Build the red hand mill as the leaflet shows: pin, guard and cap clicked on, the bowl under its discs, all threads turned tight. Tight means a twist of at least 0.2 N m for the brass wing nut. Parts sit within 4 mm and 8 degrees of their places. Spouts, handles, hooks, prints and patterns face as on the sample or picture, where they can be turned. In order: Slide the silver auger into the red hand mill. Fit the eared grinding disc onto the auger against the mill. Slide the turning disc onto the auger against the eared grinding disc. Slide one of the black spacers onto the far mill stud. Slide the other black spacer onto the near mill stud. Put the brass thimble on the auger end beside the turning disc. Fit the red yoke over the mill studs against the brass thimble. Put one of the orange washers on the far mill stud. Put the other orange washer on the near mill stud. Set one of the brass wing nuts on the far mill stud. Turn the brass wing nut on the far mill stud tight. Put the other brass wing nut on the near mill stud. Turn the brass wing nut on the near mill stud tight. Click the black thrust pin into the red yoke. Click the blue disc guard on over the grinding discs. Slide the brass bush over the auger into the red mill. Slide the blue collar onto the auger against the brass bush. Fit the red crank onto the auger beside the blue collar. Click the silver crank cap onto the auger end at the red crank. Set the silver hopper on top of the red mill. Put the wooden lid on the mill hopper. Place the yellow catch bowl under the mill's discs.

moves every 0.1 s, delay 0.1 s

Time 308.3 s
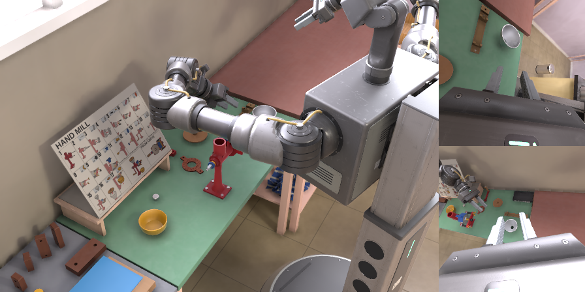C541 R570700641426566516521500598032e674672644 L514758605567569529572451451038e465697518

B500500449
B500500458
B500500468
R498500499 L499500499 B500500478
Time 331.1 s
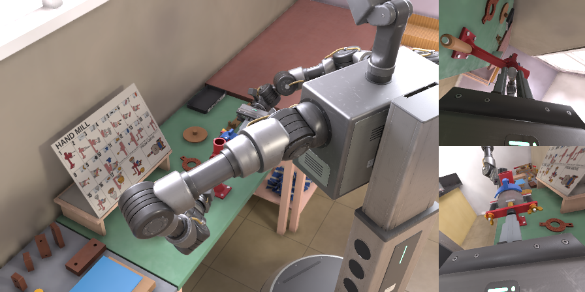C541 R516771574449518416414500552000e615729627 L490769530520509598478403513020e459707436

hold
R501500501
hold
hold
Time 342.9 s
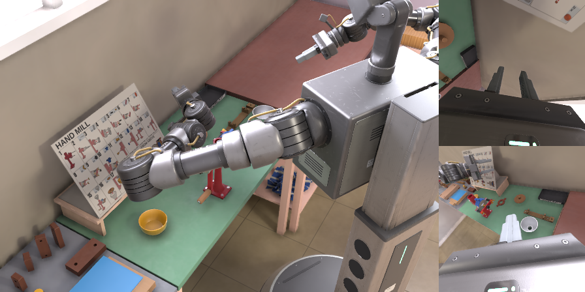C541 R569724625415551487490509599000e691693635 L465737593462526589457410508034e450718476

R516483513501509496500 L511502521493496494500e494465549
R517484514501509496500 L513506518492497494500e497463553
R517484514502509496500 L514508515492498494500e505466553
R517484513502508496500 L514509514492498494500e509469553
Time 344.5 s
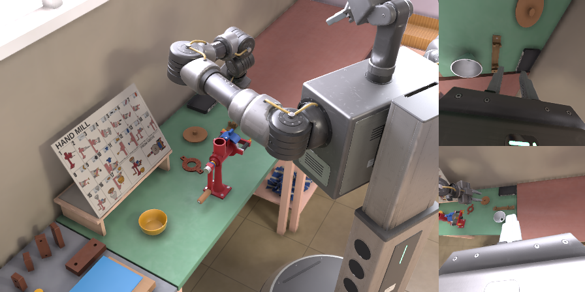C541 R594700645430565528537500593000e701673628 L511759624488589543419466548034e478683552

L536517515487500488500
L534515515488500489500
L528517513490500491500
L522522511492500494500
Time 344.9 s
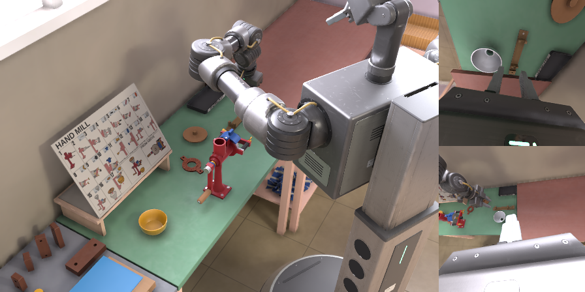C541 R594700645430565528537500593000e701673628 L526766630504597525415490552034e493688562

L513522508495499496500
L507518505
L502511502
L500505500
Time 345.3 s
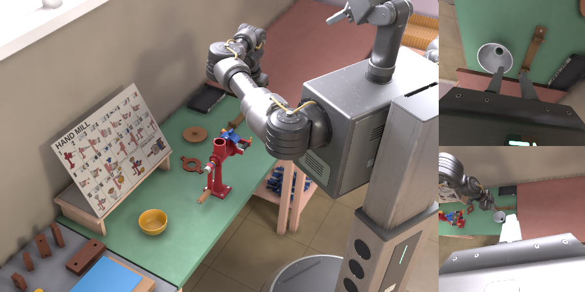C541 R594700645430565528537500593000e701673628 L533775634510598516414500552034e504694568

hold
hold
hold
L500509502500500500493
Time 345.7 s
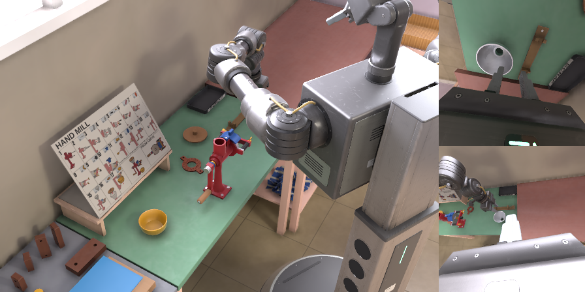C541 R594700645430565528537500593000e701673628 L533776634510598517414500552034e504695568

L501518504
L502523504
L502522504
L502518503
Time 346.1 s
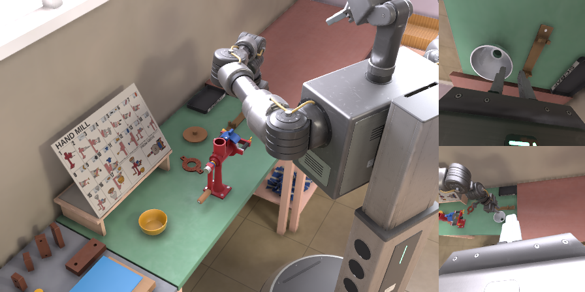C541 R594700645430565528537500593000e701673628 L534784636510598516415500552027e507699569

L501514502
L501507501
hold
hold
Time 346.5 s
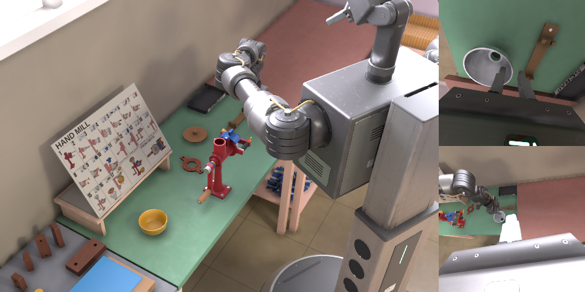C541 R594700645430565528537500593000e701673628 L534789636510598517415500552027e510703569

hold
L499500500501500500494
hold
L500500500500500500500
L501500500500500500494
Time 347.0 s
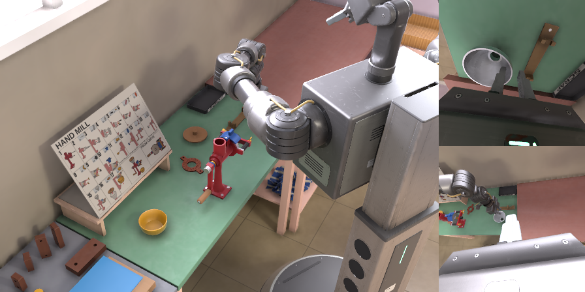C541 R594700645430565528537500593000e701673628 L534789636510598517414500552021e509703569

hold
L500500500500500500495
hold
L500500499500500500497
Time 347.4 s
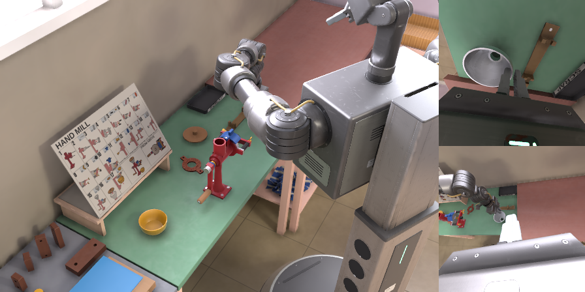C541 R594700645430565528537500593000e701673628 L534789636510598517414500552010e509703569

hold
L499500500500500500497
L500500500
hold
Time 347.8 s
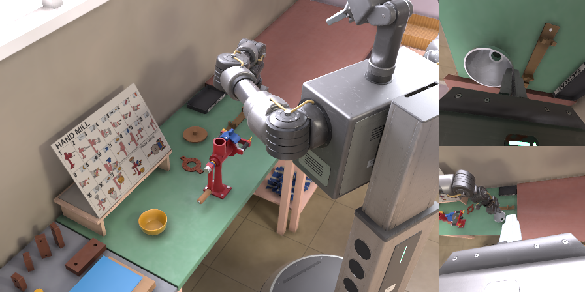C541 R594700645430565528537500593000e701673628 L534789636510598517414500552004e509703569

L500500500500500500504
hold
hold
hold
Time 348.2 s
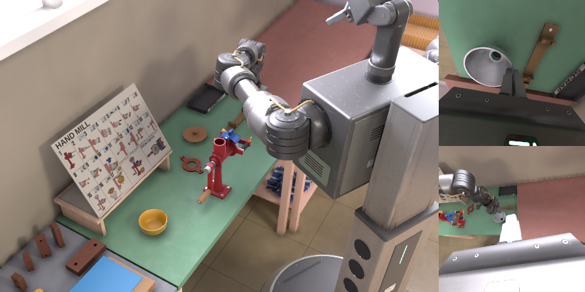C541 R594700645430565528537500593000e701673628 L534789636510598517415500552003e509703569

hold
L500488500
L500476499
L498464494500501499500e484473495
L494459487501503499500e473472490
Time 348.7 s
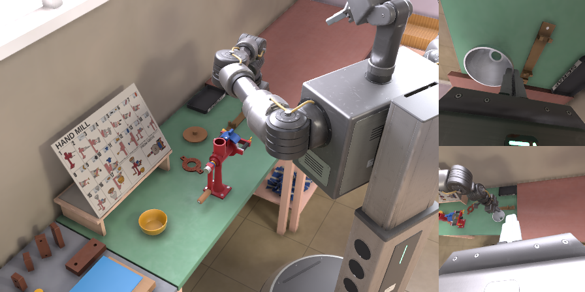C541 R594700645430565528537500593000e701673628 L534782636510598517415500552003e508700569

Re499500500 L489459476502504498500e459476482
L485464466502506496500e449481474
Re500500500 L482468460503507496500e447477467
L482470456503508496500e449477462
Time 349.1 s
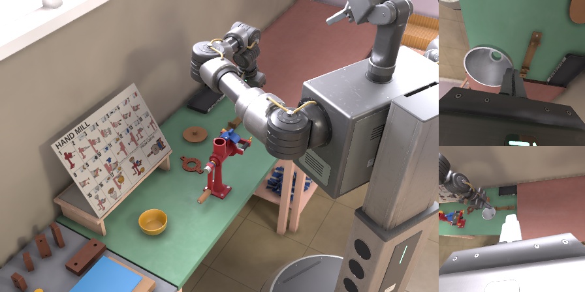C541 R594700645430565528537500593000e701673628 L529766625515597520418501558003e492690562

L482470455503508495500e453483459
L482470455503508495500e457488457
L482471455503508495500e461488455
L481471456503508496500
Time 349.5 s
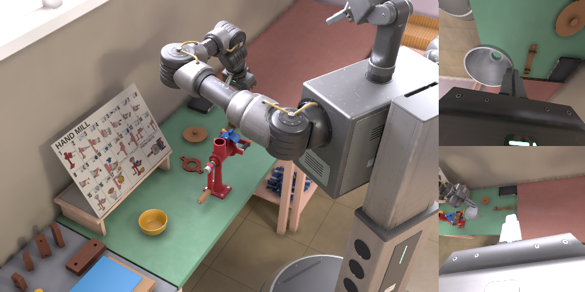C541 R594700645430565528537500593000e701673628 L522754606523595523426502567003e471682545

L481470456503508496500
L482471456502508496500
L481472455501508497500
L478473455500508500500e483483454
